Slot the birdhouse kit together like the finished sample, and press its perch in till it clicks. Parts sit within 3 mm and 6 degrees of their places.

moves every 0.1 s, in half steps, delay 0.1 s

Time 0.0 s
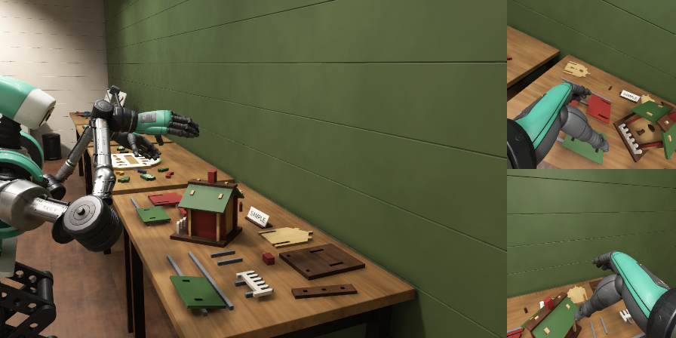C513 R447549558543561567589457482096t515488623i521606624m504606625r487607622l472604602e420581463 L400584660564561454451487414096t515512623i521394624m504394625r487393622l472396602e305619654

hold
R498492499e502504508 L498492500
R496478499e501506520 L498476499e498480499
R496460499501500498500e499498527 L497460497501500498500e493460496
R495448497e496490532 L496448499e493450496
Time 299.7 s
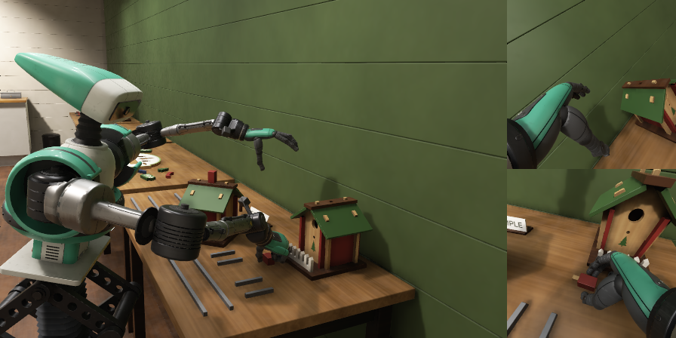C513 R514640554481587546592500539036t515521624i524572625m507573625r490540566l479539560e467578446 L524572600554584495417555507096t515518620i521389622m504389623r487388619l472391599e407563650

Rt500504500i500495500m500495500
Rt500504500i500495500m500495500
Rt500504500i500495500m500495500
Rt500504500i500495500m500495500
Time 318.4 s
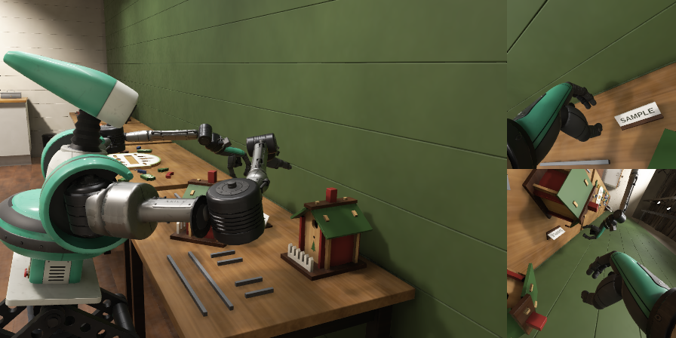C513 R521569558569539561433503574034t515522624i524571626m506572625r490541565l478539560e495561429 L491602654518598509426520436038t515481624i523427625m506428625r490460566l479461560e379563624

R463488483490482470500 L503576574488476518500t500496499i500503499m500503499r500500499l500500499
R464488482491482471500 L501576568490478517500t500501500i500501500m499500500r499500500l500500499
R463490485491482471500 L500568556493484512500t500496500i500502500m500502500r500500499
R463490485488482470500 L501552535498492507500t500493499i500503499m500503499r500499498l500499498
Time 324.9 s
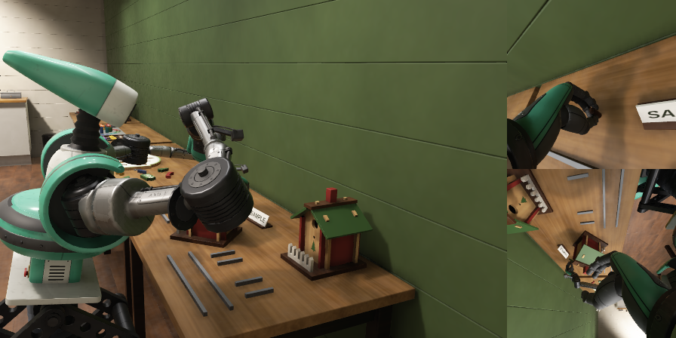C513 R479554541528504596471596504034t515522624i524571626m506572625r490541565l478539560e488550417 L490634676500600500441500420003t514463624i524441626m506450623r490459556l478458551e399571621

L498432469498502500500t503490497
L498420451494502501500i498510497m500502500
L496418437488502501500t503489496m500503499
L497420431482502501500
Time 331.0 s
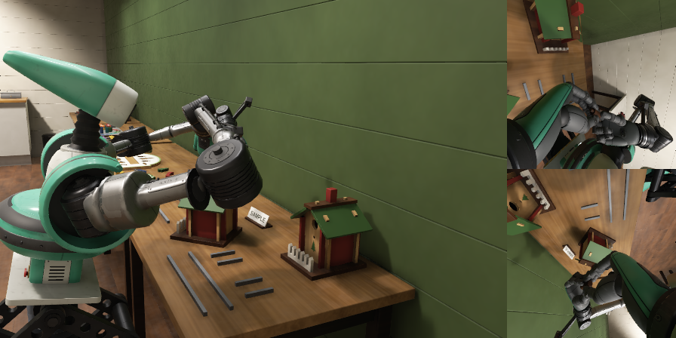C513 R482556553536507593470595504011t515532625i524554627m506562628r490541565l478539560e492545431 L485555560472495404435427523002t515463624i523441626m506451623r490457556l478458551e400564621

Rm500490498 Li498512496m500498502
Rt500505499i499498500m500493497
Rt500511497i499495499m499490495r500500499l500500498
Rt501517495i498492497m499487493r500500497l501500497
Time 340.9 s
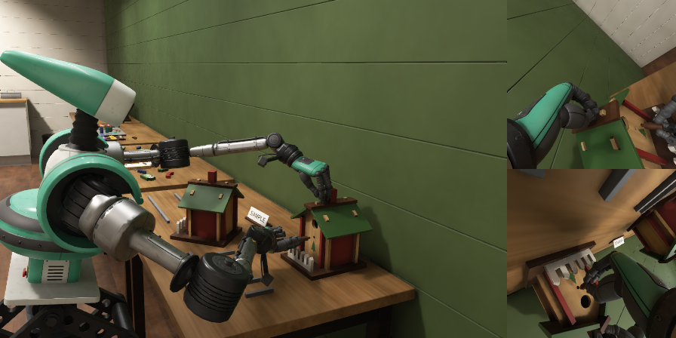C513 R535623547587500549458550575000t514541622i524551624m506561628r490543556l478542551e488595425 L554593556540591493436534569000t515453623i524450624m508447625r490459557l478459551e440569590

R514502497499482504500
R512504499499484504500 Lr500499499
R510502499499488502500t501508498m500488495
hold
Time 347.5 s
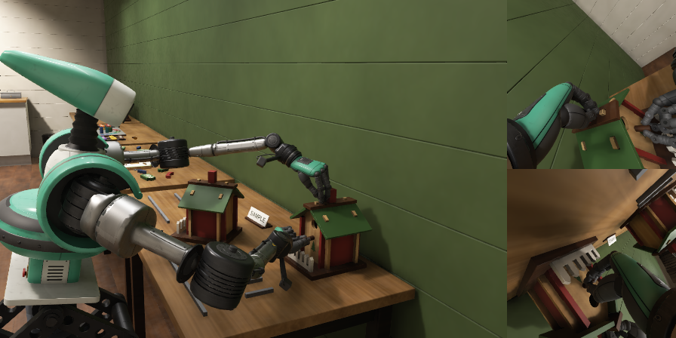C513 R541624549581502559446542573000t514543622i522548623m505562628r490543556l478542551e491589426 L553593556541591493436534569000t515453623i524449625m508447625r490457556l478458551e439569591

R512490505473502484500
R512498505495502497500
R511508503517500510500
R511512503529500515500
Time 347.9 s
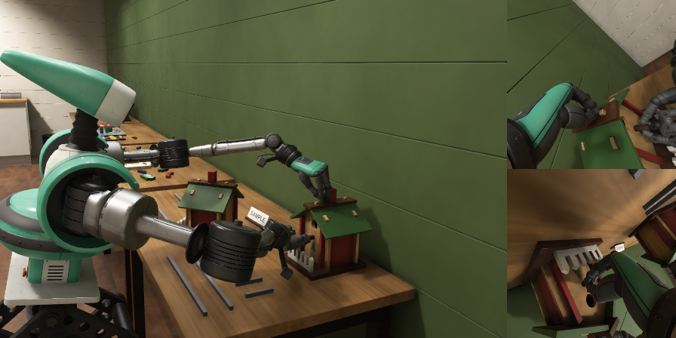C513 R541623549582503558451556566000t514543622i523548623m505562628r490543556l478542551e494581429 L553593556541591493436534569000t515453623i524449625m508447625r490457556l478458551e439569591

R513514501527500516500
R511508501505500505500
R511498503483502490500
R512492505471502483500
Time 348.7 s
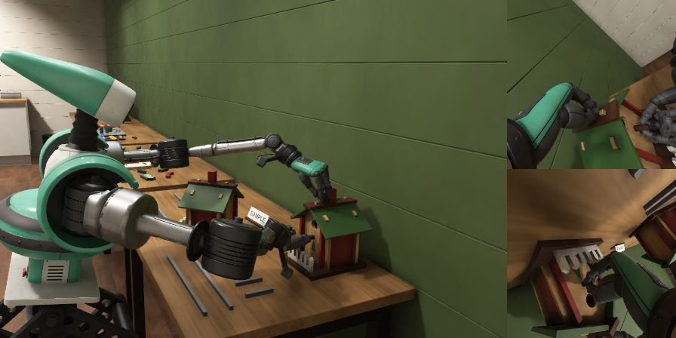C513 R541623549581504558451557565000t513542622i522547623m506562628r490543556l478542551e494579429 L553593556541591493436534569000t515453623i524449625m508447625r490457556l478458551e439569591

R513512503524500512500
R513508503512502505500
R513504503498502499500t505511496m500485494
R514500505491502496500
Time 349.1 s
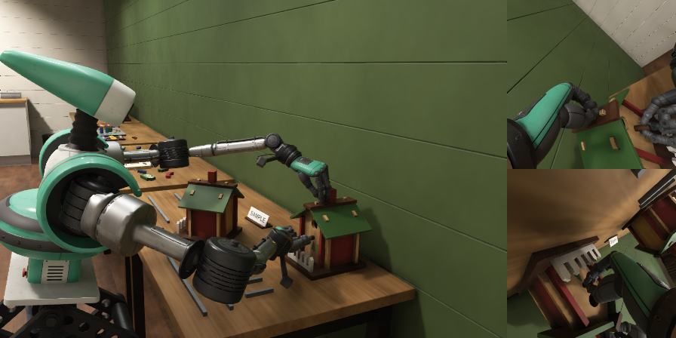C513 R542623549581501559447544572000t513542622i522547623m506562628r490543556l478542551e491588427 L553593556541591493436534569000t515453623i524449625m508447625r490457556l478458551e439569591

R514500505491502496500
R513500503
hold
hold
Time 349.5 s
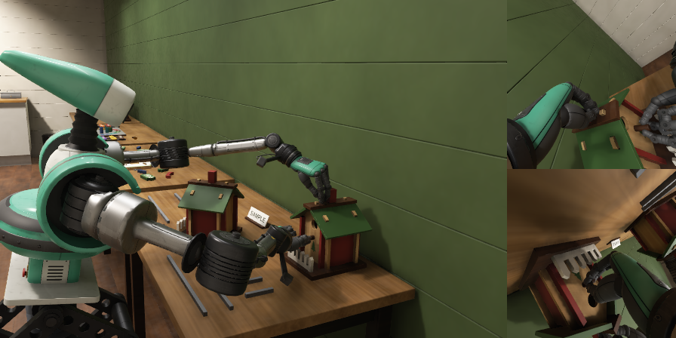C513 R541623549581502558448549570000t513542622i522547623m506562628r490543556l478542551e493585428 L553593556541591493436534569000t515453623i524449625m508447625r490457556l478458551e439569591

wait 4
R516502506
R518502508t505510496
hold
R520502507
hold
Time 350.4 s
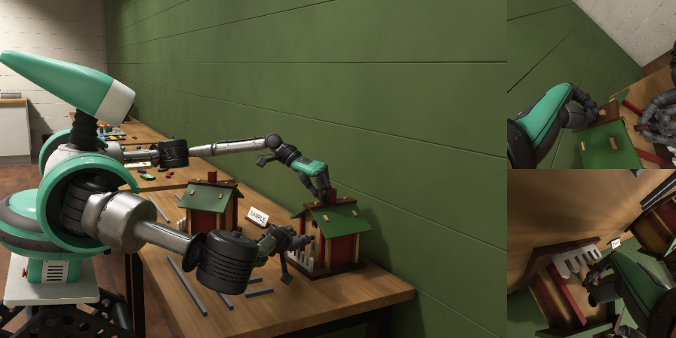C513 R542623549581502558448549570000t513542622i522547623m506562628r490543556l478542551e493585428 L553593556541591493436534569000t515453623i524449625m508447625r490457556l478458551e439569591

R518502506
R513502503 L503540497
R511502501 L506540499
R506502500 L506540500
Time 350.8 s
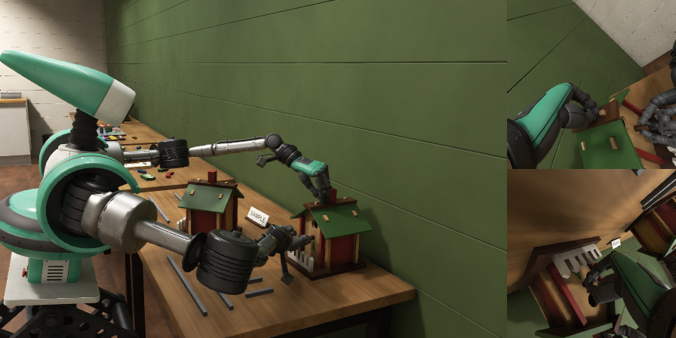C513 R542623549581502558448549570000t513542622i522546623m506562628r490543556l478542551e493584428 L553593556541591493436534569000t515453623i524449625m508447625r490457556l478458551e439569591

R504504499 L506540500
R501504498500500500500
R500504498t505505499i500501501m499487495
Rt503507498m499485494
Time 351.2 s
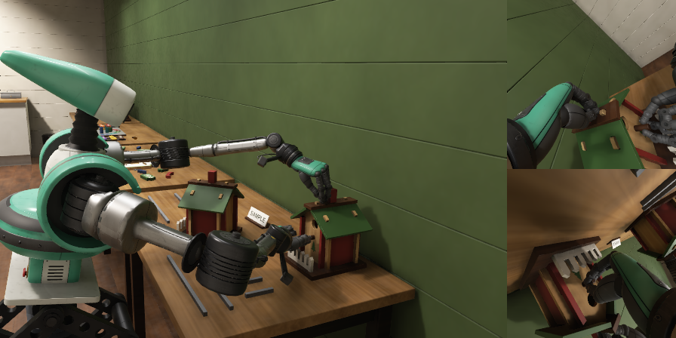C513 R542623549581502558449550570000t514542622i522547623m506562628r490543556l478542551e493585427 L554593556540591492436534569000t515453623i524449625m508447625r490457556l478458551e440569590

Rt502508498i500499500
R502504500t503511496i500498499
R502504500
Rt502513495i499497499m501486494
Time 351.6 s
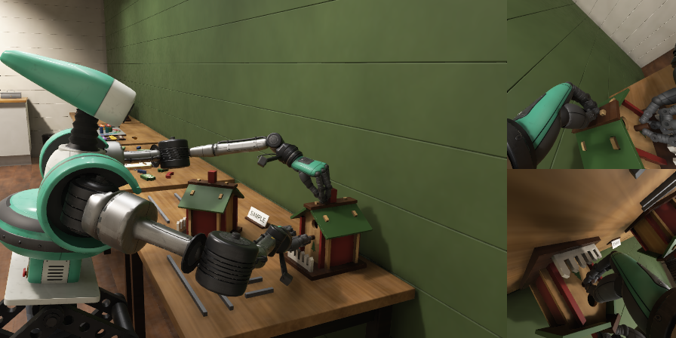C513 R541623549581502558449550570000t515540623i523547623m505561628r490543556l478542551e492585427 L554593556540591492436534569000t515453623i524449625m508447625r490457556l478458551e440569590

hold
hold
R504504501t501506498i500499499m499492497 L504532501
R507504502t501500500i500500499m499500500 L504524501
Rt500499500i500501500m499501500 L506518500
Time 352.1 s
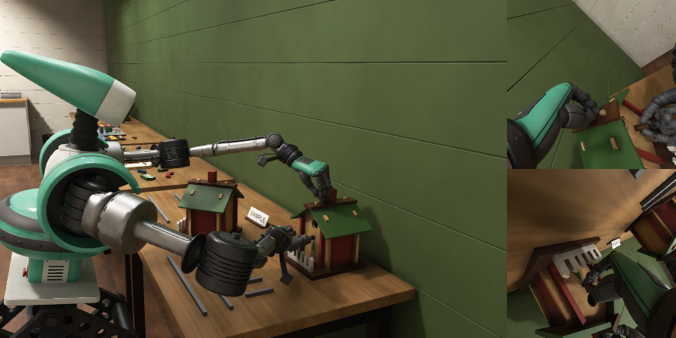C513 R541623549581502558449549570000t515540623i523546623m506562628r490543556l478542551e492585427 L554593556540591493436533569000t515453623i524449625m508447625r490457556l478458551e440569590

Rt500498500i500502500m500501499 L504510499
Rt500498500i500503500m500501499 L502502500
Rt501497500i500504500m500502499 L502494500
Rt501491501i502514502m500506499r500499504l501498502 L501488498t503477488
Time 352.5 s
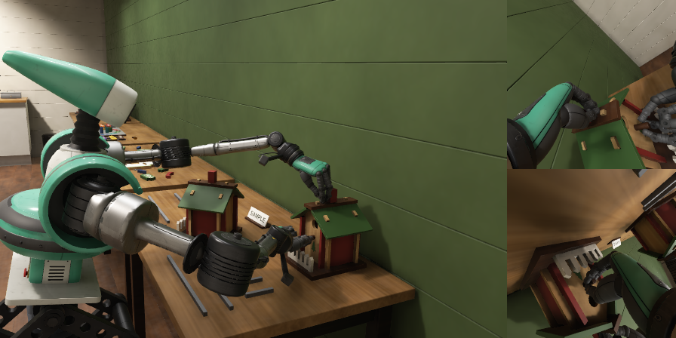C513 R542623549581502558449549570003t514538623i523549623m505565628r490543556l478542551e493585427 L554593556539592494436532570000t516452623i525449625m508447625r490457556l478458551e440568589

R498500499t501487501i502518502m501508497l500499503 L500484498
R488500495t500490501i502522502m501506498r500498507l501498506
R481502490t500494501i500512501m501501499l500500504
R478504487i499507501r500501503l500500502 L500500500
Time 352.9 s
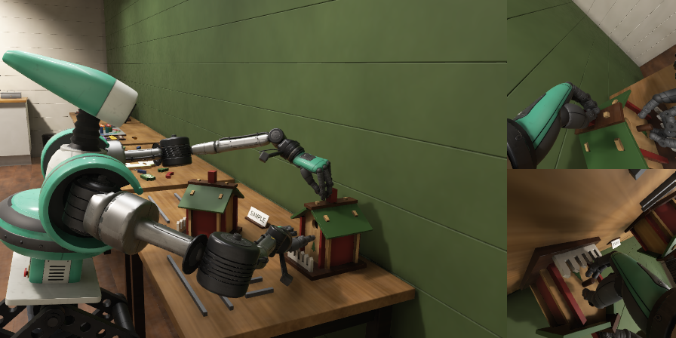C513 R541623548581502558449549570029t515526624i524568625m506572625r490541562l478540555e492585426 L554591556539592494436531570000t516452623i525449625m508447625r490457556l478458551e440567589

R481504489m500498500r500500502l500500502 Lt502485493i497507497m497509496r500499498l500499499
R488502493r500500502 Lt501494497i498503499m497504498l500499498
Ri500499500r500499503 Lt501502499i500499500m497500500
Ri500498500r500499501l500500501 Lt501502499i500499500r500500502l501501501
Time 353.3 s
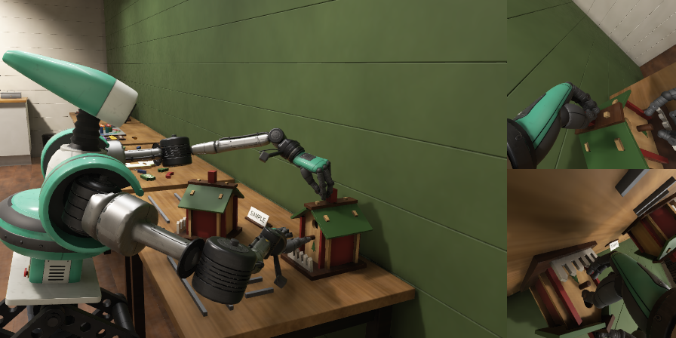C513 R538623546581502558449549570031t515525625i523572626m506570626r490541565l478540558e491586424 L554591556539592494436531570000t515453623i524448625m506447625r490457554l478457549e440567589

Ri500497500r500499501 Lr500501504l501502504
Ri500498500 Lr500501505
Lr500501503l501501503
R498500499l501499501 Lt501499500i500501500r500501502l500501502
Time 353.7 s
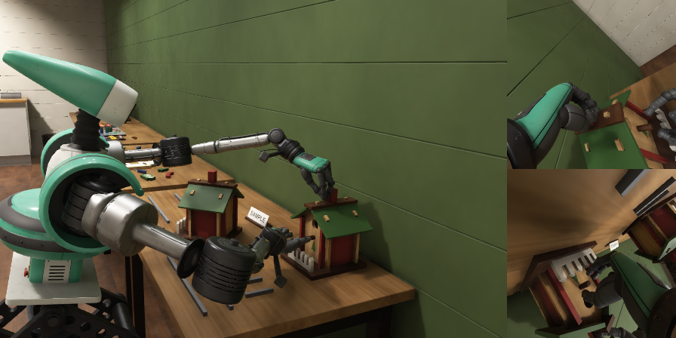C513 R538623546581502558449549570030t515525625i523569626m506570626r490540566l478540559e491586423 L554591556539592494436531570000t515456622i524447625m505447625r490458558l478459553e440567589

R494500500 Lm501501500
hold
Lt501498500r500500501
Lm500501499l501500501
Lt501498500i499501500
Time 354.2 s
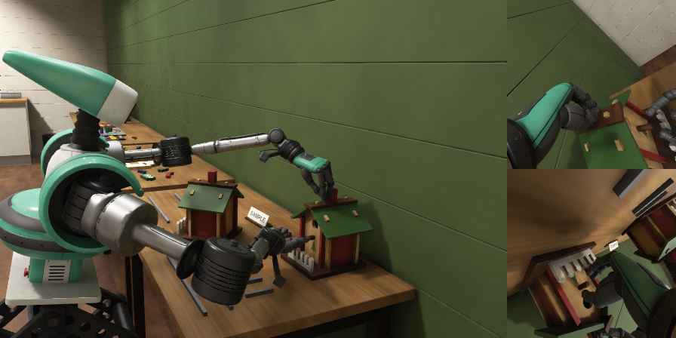C513 R537624546581502558449549570030t515525625i523569626m506570626r490540566l479539559e491586423 L554591556538592494436531570000t515456623i525447625m506447626r490459560l478460554e440567589

R497498497 L500498500
R481492489e497488486 L498482500t501504501i500497500m500496500r500500501l500500501
R466486480e492488475 L494462500t501515501i502489500m501488500r500501503l500500502
R462482479 L492446500t501522501i501484500m501483500r500501505l500500503
R464486482 L492440500i500485500m500485500
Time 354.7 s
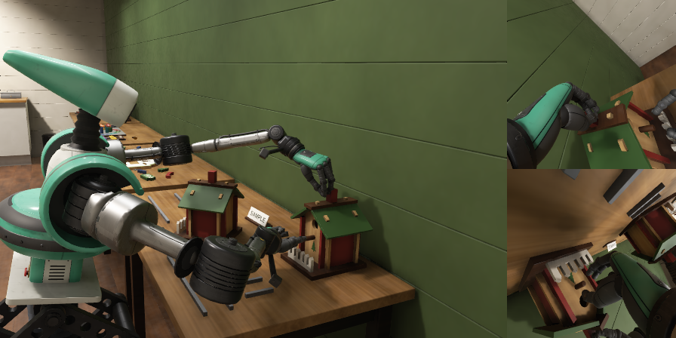C513 R533622544581502558449549570030t515525625i523569626m506570626r490540566l479539559e490585420 L554587556539592494436532570001t516460624i525444626m506443625r490459562l479460556e440565589

R481492489 L494438501l500500502
L494440501t499504500i499496500e499464494
R500500500 L494450501l500501501
L496462499
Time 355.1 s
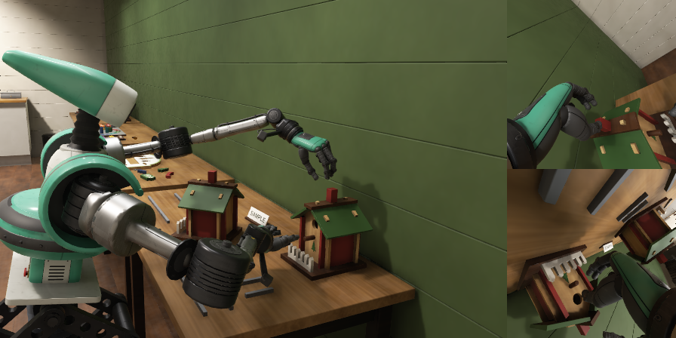C513 R529620541581502558449549570030t515525625i523569626m506570626r490540566l479539559e488584417 L553574557539592494436532570034t516477624i525429626m506428625r490460566l479460558e440558588

L498478499
hold
hold
hold
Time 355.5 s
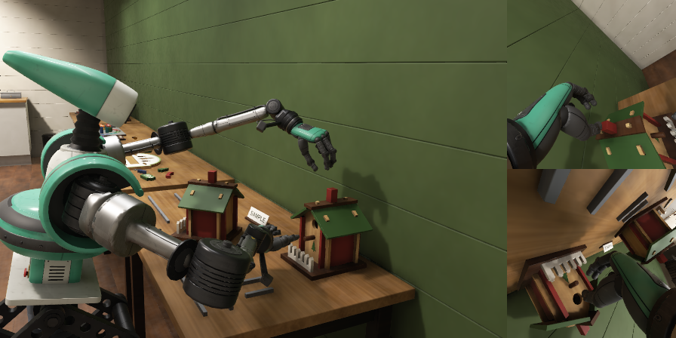C513 R529620541581502558449549570030t515525625i523569626m506570626r490540566l479539559e488584417 L552569557538592494436531570035t516478624i524429626m506428625r490460566l478461559e440555587

hold
hold
hold
hold
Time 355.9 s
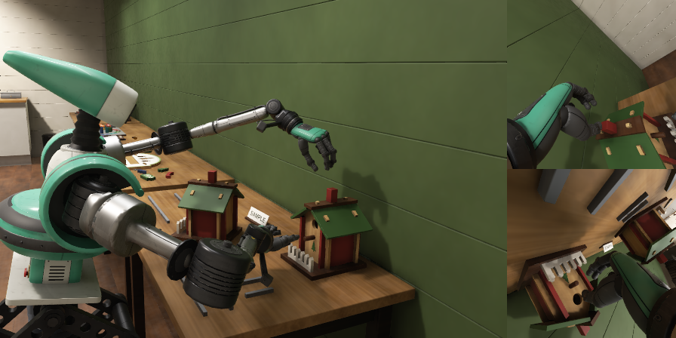C513 R529620541581502558449549570030t515525625i523569626m506570626r490540566l479539559e488584417 L552569557538592494436531570035t516478624i524429626m506428625r490460566l478461559e440555587

hold
hold
hold
hold
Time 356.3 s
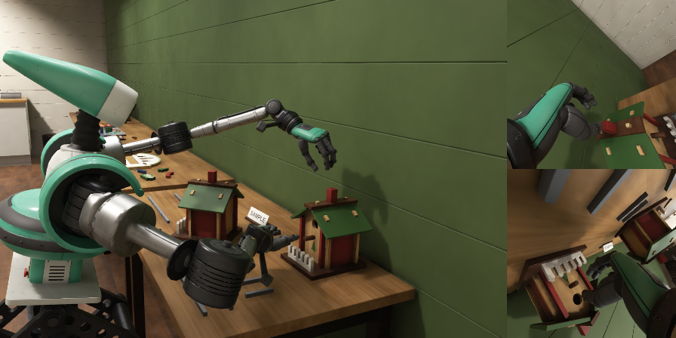C513 R529620541581502558449549570030t515525625i523569626m506570626r490540566l479539559e488584417 L552569557538592494436531570035t516478624i524429626m506428625r490460566l478461559e440555587

done
